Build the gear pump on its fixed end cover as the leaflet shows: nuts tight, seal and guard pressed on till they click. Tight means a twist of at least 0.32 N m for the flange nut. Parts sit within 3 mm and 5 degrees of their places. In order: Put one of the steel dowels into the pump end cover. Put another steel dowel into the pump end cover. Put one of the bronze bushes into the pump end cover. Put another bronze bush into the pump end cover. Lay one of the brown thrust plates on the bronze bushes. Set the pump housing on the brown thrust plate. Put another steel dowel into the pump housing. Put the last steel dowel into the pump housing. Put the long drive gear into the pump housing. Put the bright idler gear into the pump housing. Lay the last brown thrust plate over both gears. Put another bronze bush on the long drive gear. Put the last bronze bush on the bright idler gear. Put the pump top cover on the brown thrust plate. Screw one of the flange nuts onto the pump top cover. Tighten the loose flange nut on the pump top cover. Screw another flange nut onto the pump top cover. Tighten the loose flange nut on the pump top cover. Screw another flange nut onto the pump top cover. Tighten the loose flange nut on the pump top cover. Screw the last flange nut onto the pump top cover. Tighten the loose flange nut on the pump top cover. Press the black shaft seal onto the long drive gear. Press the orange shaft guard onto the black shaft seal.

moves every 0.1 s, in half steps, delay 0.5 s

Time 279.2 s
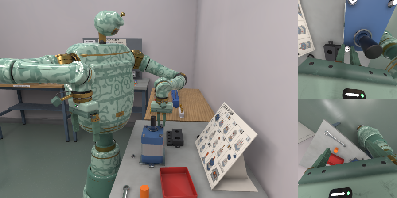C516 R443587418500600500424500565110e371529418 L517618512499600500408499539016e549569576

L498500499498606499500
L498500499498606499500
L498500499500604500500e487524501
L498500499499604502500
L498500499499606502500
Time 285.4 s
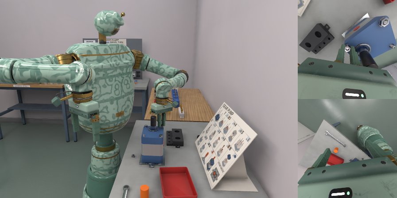C516 R443587418500600500424500565110e371529418 L517618511499600499408499461016e551564575

L500500500500604500500e492520503
L500500500500606500500
L500500500500606500500
L500500500500604500500e490520502
L500500500500604500500
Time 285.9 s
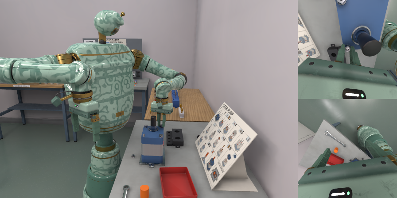C516 R443587418500600500424500565110e371528418 L517619511499600500418499557016e549568576

L500500500500606500500
L500500500499606502500
L498500499499604502500e486524503
L498500499498604499500
L498500499498606499500
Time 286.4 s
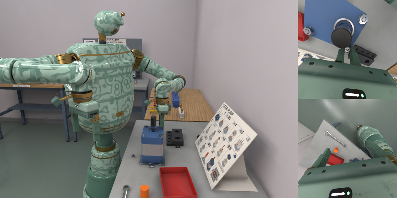C516 R443587418500600500424500565110e371529418 L517619512499600500504500600016e547573576

L498500499500606500500e485522500
L499500497499604502500
L499500497499604502500
L499500497497598501510e483524499
L498500499497562501500
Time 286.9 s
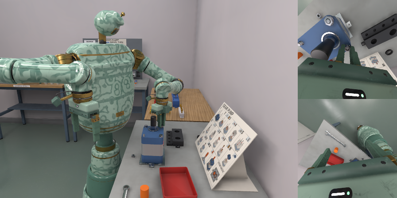C516 R443587418500600500424500565110e371529418 L517619512500600500587501550016e544578577

L498500499
L498498499500502500500
hold
L499500502
hold
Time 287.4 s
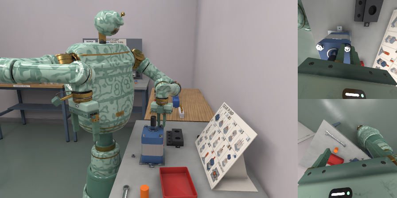C516 R443587418500600500424500565110e371529418 L517619511499600499592501460026e540584577

hold
hold
L500500500500456500500
L500500500500410500500e513482499
L502498501500396500500
L501498503500396500500e513480499
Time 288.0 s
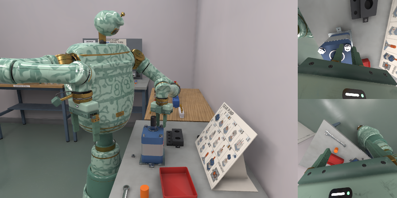C516 R443587418500600500424500565110e371529418 L517619511499600499590501456026e540584577

L499498502502394501500
L497500501502394501500
L500500500500396500500e511482500
L500498500500396500500
L499498502500394500500
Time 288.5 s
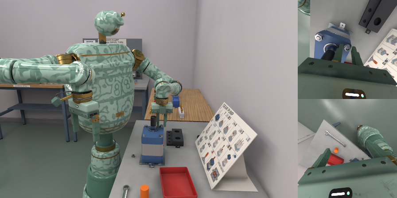C516 R443587418500600500424500565110e371529418 L517619511499600499596501528026e543580577

L499498502500394500500e509486499
L500500500500396500500
L500500500500396500500
L500498500500396500500
L499498502502394501500e505486498
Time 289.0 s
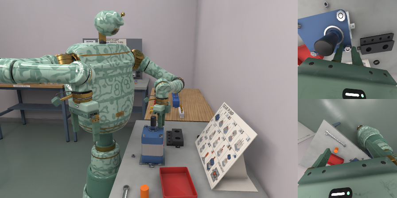C516 R443587418500600500424500565110e371529418 L517619511499600500527501596026e547573576

L499500502502394501500
L500500500500396500500
L500498500500396500500
L500498500500396500500e505488498
L500500500500394500500
